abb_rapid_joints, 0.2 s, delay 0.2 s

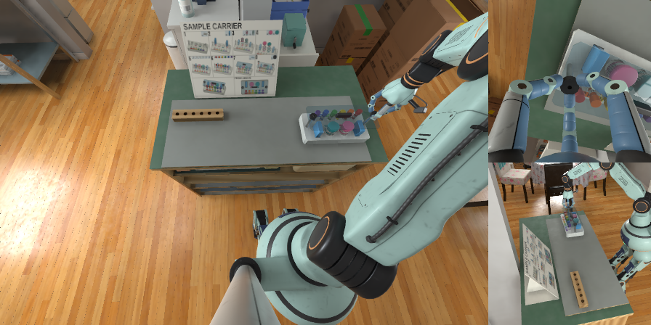R joints 38 35 85 5 55 -121, 432 -346 948, -1 -1 -100, 17 99 -1, 23, tips 0 -19 146, 17 9 146, -16 9 146. Torso joints 270. Base. Camera 29 207 1493, 36 -2 -93, -4 -100 0
MoveAbsJ [37.6,34.5,84.9,5.1,54.6,-120.8], vmax, fine, tool0;
g_MoveTo 22.6;
Set_thumb [0.0,-19.4,145.9];
Set_index [17.4,9.3,146.0];
Set_middle [-16.3,9.2,145.7];
Set_torso [269.7];
Set_base [0.0,0.0,0.0];

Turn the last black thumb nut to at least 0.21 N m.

MoveAbsJ [37.8,34.6,84.7,5.8,54.9,-71.2], vmax, fine, tool0;
g_MoveTo 7.8;
Set_thumb [0.0,-9.1,141.5];
Set_index [3.1,1.5,138.5];
Set_middle [-2.9,2.6,138.3];
Set_base [0.0,0.2,0.0];
